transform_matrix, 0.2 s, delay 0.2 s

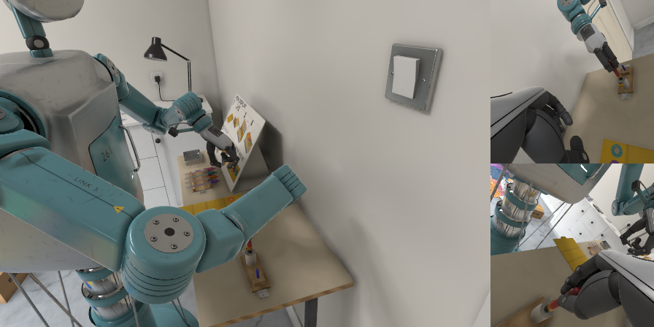R 428 -83 852, -4 6 -100, -53 85 7, 1, tips 20 40 124, 24 55 125, 5 57 125. L 388 140 922, 6 -4 -100, -82 56 -7, 11, tips 17 -28 106, 17 -66 108, 6 -44 74. Base. Camera 401 -644 1353, 6 88 -47, 99 -11 -8
right matrix: -0.848 -0.530 -0.035 0.428 -0.531 0.845 0.060 -0.083 -0.002 0.070 -0.998 0.852; gripper: 0.001; thumb: 0.020 0.040 0.124; index: 0.024 0.055 0.125; middle: 0.005 0.057 0.125
left matrix: -0.562 -0.825 0.061 0.388 -0.827 0.561 -0.040 0.140 -0.001 -0.073 -0.997 0.922; gripper: 0.011; thumb: 0.017 -0.028 0.106; index: 0.017 -0.066 0.108; middle: 0.006 -0.044 0.074
base: 0.000 0.000 0.000

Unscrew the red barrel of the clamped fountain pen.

right matrix: -0.052 -0.996 -0.074 0.428 -0.999 0.052 -0.002 -0.079 0.006 0.073 -0.997 0.855; gripper: 0.000; thumb: 0.017 0.058 0.116; index: 0.021 0.046 0.121; middle: 0.006 0.048 0.121
left matrix: -0.562 -0.825 0.061 0.388 -0.827 0.561 -0.042 0.141 0.000 -0.074 -0.997 0.922; gripper: 0.012; index: 0.018 -0.065 0.107; middle: 0.006 -0.043 0.074
